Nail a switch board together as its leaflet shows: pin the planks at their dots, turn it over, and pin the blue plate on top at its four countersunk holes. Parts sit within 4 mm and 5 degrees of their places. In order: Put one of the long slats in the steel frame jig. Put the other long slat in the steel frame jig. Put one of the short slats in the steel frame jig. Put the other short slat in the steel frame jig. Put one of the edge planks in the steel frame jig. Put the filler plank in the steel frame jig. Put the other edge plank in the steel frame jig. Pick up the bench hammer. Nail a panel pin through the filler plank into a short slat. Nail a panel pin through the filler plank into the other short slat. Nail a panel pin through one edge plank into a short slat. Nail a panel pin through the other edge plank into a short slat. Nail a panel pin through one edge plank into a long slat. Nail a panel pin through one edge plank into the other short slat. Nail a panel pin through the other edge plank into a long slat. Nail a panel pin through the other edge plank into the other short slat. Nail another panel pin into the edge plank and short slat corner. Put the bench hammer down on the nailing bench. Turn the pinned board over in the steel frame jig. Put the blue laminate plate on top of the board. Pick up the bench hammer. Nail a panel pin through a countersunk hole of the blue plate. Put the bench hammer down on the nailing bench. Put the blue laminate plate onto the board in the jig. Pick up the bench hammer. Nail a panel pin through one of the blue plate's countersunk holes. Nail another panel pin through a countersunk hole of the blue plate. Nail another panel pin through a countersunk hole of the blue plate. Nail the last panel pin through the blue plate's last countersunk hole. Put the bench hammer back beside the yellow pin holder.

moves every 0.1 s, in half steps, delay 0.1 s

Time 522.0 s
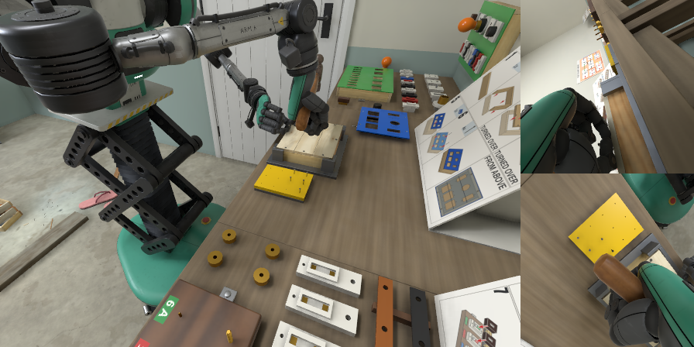C539 R537566368579560487443579520000t520565598i521542563m506540564r490536561l481530555e446520328 L517586403585520450548510587000t517460606i519448608m506456570r490459562l479460556e454561523

R555508528518496495500
R525500513512498497500
hold
hold
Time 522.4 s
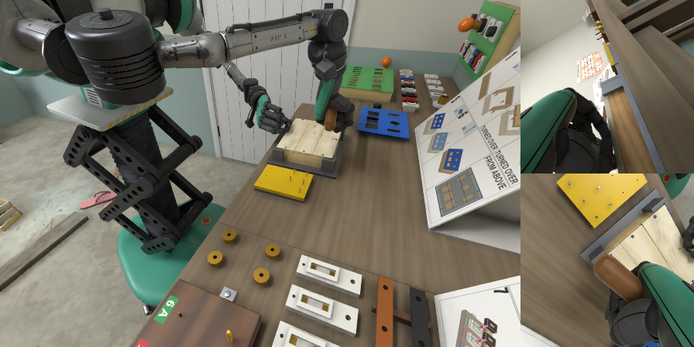C539 R550569375581559494445579527000t519565598i520542563m506540564r490536561l481530555e452522338 L517586403585520450548510587000t517460606i519448608m506456570r490459562l479460556e454561523

R500498500
hold
hold
Lt500499500i500501500
Lt500501500i500499500
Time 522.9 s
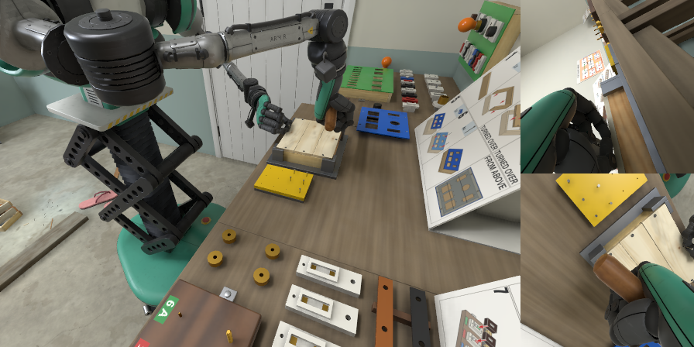C539 R550568375581558494445579527000t519565598i520542563m506540564r490536561l481530555e452523338 L517586403585520450548510587000t517460606i519448608m506456570r490459562l479460556e454561523

Lt500502500
Lt500503500i500497500
Lt500504500
Lt501507502i499492500m500500501r500500501l500500501
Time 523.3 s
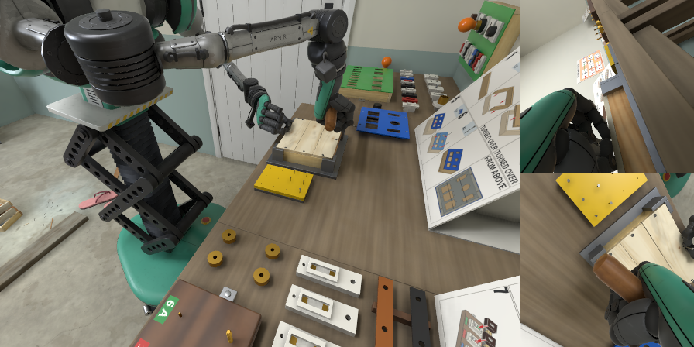C539 R550568375581558494445579527000t519565598i520542563m506540564r490536561l481530555e452523338 L517586403585520451548510587000t516461606i519447608m506456570r490459562l479460556e454561523

Lt501509501i498489500m500500502r500500502l500500502
Lt502509501i498489500m500500502r500501503
Lt503508501i499493500m500500502r500501503l500500502
Lt504506500m500500502
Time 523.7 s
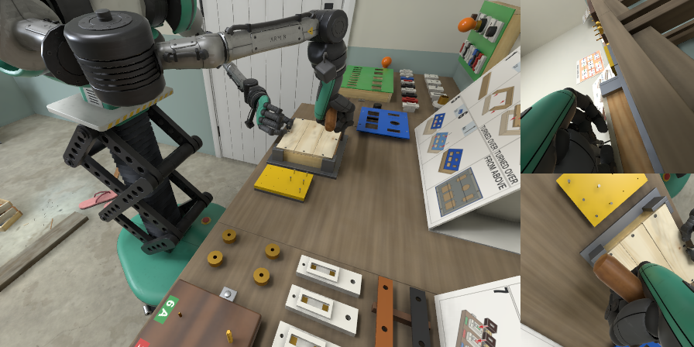C539 R550569375581558494445579527000t519565598i520542563m506540564r490536561l481530555e452523338 L517586403584520450549510587008t514469606i518436607m506456572r490459564l478460558e454561523

Lt504502500m500500502l501501502
R499498502 Lt503499500i500502500m499500500r500500499l501501500
L501498503t503498500i500503500m500500498r500500498l501500498
L498492504498498499500m500500497r500500497
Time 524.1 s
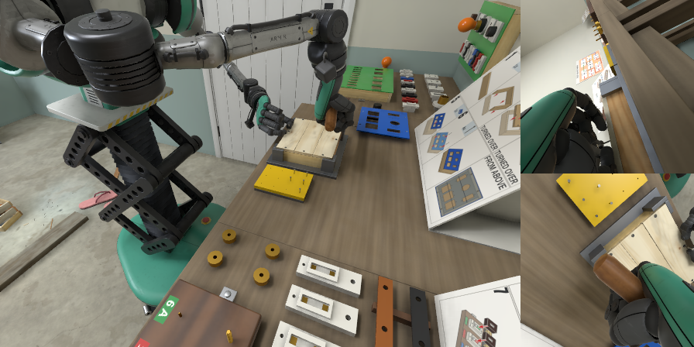C539 R550568375581558494445579527000t519565598i520542563m506540564r490536561l481530555e452523338 L517586403585520451548510587009t514470605i517435607m506456573r490460565l479461559e455561523

L480486511498496499500l500500498
L462480518499492497500m500500498r500499498
L459472513502482496500t501499500l500500499e513466525
L472470503504470495500i500501500e536472507
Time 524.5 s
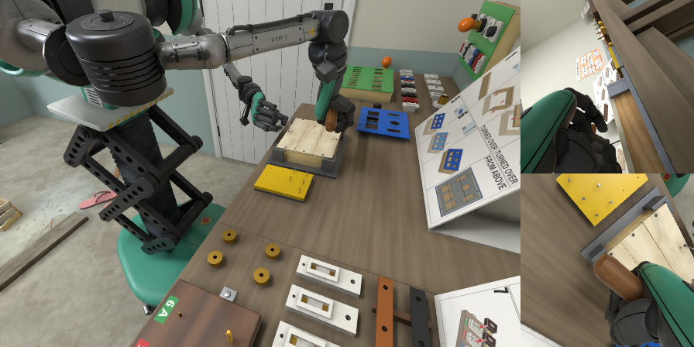C539 R550569375581558494445579527000t519565598i520542563m506540564r490536561l481530555e452523338 L512584406587519454545510589007t517469606i518437607m506456570r490459562l479460556e452559526

L486472498504464495500t500500501m500500505r500501504l500501503e533494490
L486474496506462496500t500499500i500502500m500500503r500501502l500501502
L485474495506462496500i500501500m500500504r500500503l500500503
L485472495507462494500i500502499m500500499r500499500l501499500
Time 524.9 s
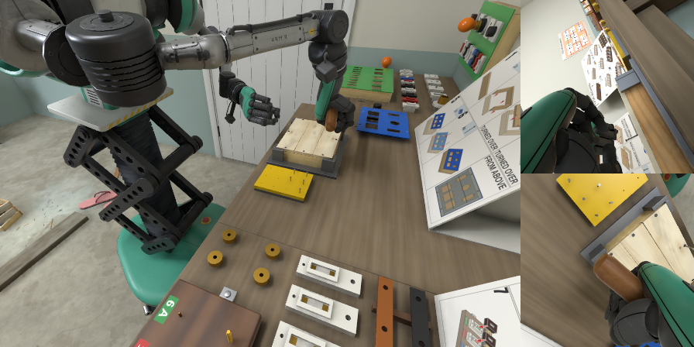C539 R550569375581558494445579527000t519565598i520542563m506540564r490536561l481530555e452523338 L510578406596518477522506597006t518468606i518438608m506457573r490460565l478461558e458558525

L486472496505462493500t500500501i500501500m500500502r500500501l501500501
L486472496504462495500
L486474496504464495500i500500501
L489476495504468495500
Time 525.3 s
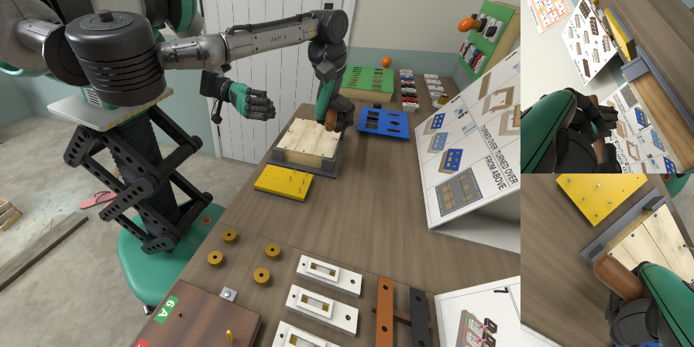C539 R550569375581558494445579527000t519565598i520542563m506540564r490536561l481530555e452523338 L507572407599515504496502600005t518468607i518439608m506457574r490460566l479461559e454569514

L491482496503476497500
L495486498503482499500
L496494500
hold
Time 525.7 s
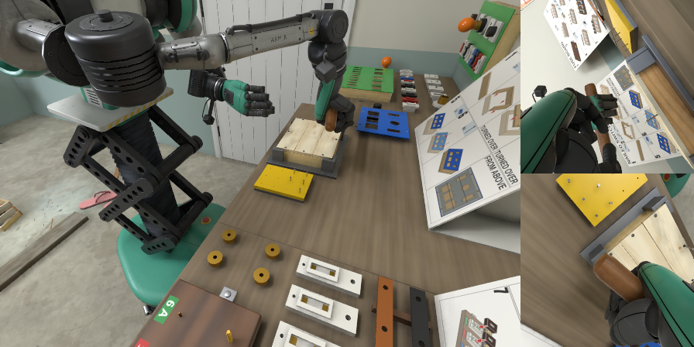C539 R550569375581558494445579527000t519565598i520542563m506540564r490536561l481530555e452523338 L506569407597513520480500598005t518468607i518438608m506457575r490460566l479461559e450577503

hold
hold
R456486481504500500500
R411474459502502501500e447490411
R375464441502504501500e419484386
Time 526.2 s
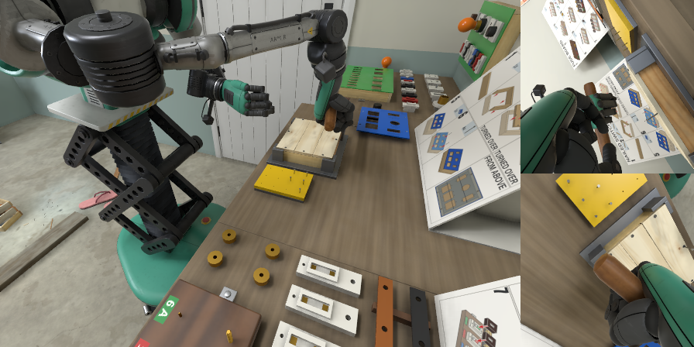C539 R548568374581558494445579527000t519565598i520542563m506540564r490536561l481530555e450523335 L506569407597513520480500598005t518468607i518438608m506457575r490460566l479461559e449578503

R366460437502506501500
R376464444502506501500
R402470455
R443482475
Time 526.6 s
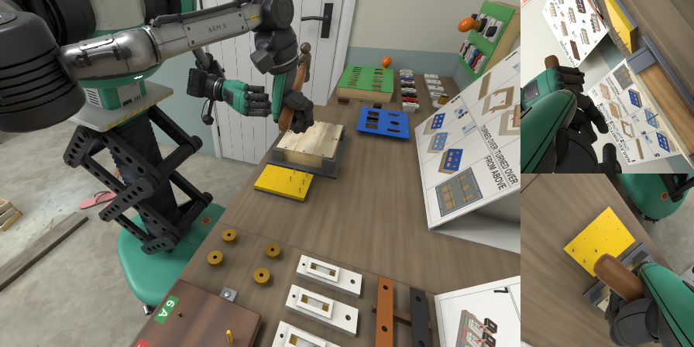C539 R523561362582557489447581526000t519565598i520542563m506540564r490536561l481530555e433520315 L506569407597513520480500598005t518468607i518438608m506457575r490460566l479461559e449578503

R478514486498502505500
R495630476462502516500
R498710464437502525500e561552555
R497566492485500509500e519512517
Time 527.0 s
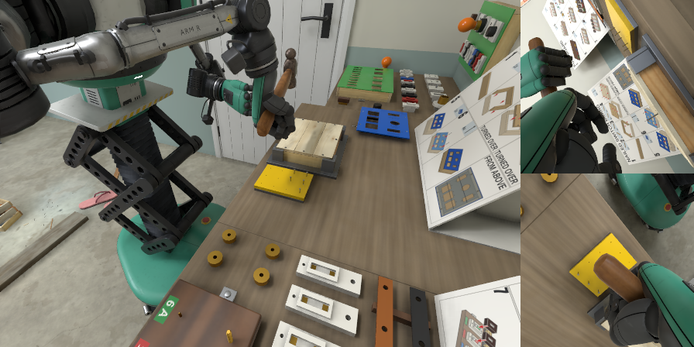C539 R516568357579558482444581518000t519565598i520542563m506540564r490536561l481529555e430521312 L505569407597513520480500598005t518468607i518438608m506457575r490460566l479461559e449578503

R499370522543500486500i501500500m499500500r499502498
R496448505513502495500i501500499m499500499r499503497
R494620480464500513500l501502494
R496560494488500508500m500500498r500503496 L502502501
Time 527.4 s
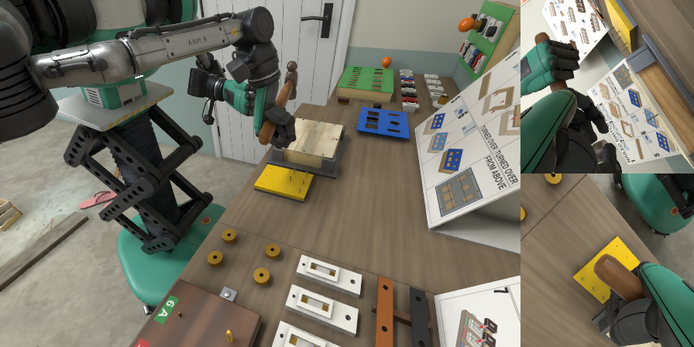C539 R516569356579559481444581517000t519565598i521542564m505540564r490536561l481529554e430521313 L506568407597513520480500598005t518468607i518438608m506457575r490460566l479461559e450577503

R507374523541500485500i500499498r500502495e468464469
R500450504513502495500i500499497m501501497r500502494e493478490
R492620479464500513500e540532539
R492558492488500508500i499500500m501501500r500503497e514518513
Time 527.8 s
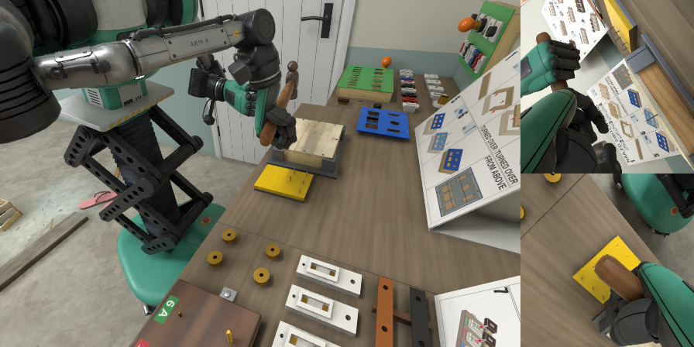C539 R517570357579559482444581517000t519565598i521542564m505540564r490536561l481529554e430521313 L506569407597513520480500598005t518468607i518438608m506457575r490460566l479461559e450578503

R506374522541500485500e466466468
R502452505511502494500i499500499
R494620480462500512500m500501499r499502496
R492560492488500508500i500499498r499502495
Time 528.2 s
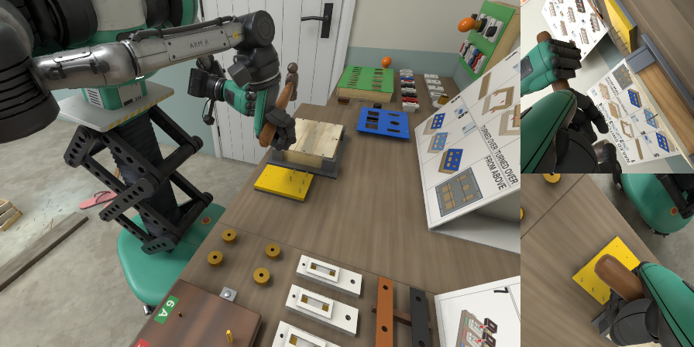C539 R516570357579559481444581517000t520565598i520542564m506540564r490536561l481529554e430521313 L506568407597513520480500598005t518468607i518438608m506457575r490460566l479461559e450578502

R506374522541500485500i500499497m500501498r499502494
R502450505511502494500e494482493
R494622480462500512500i501500500m500500499r500503496e543530541
R493560490488500508500r501503497
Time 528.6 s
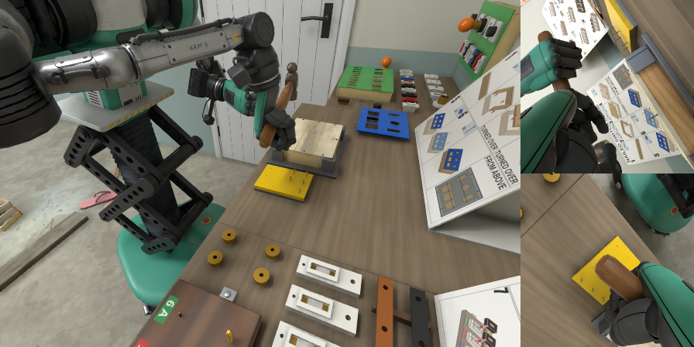C539 R516571357579559482444581517000t519565598i520542563m505540564r490535560l481529554e430522313 L506568407597513520480500598005t518468607i518438608m506457575r490460566l479461559e450578502

R504376521541500485500i500500499m500501499
R500452504511502496500i500499498
R494622480461498514500i499499497m500502498r500502495e543532543
R494560493488500508500
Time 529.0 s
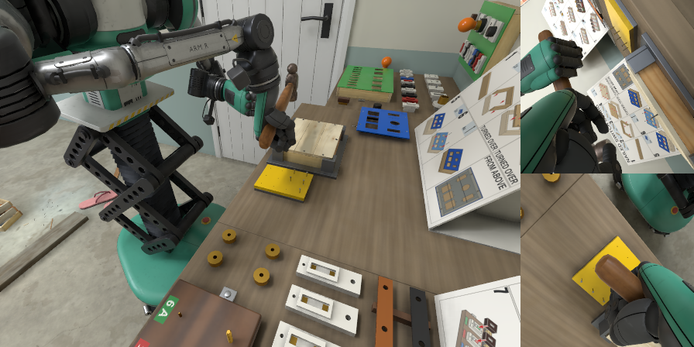C539 R516571357579559481444581517000t519565598i521542564m505540564r491536561l481529554e430522313 L506568407597513520480500598005t518468607i518438608m506457575r490460566l479461559e450578502

R507356525547502483500i499500500m500500499r499502497
R501344522i500500499
R503450512516498494500m501500499r498502496
R549526523502496501500i500499498r498502495
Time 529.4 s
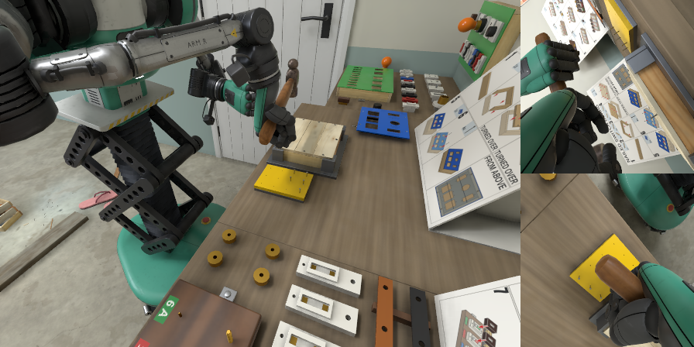C539 R516565358580558486446581524000t519565598i520542564m505540564r490536561l481529554e428521311 L506569407597513520480500598005t518468607i518438608m506457575r490460566l479461559e450578503

R607514549510496498500i500499498m501501498
R636498568517496496500i500499497r499502494
R630494568519494497500
R602492556518494495500
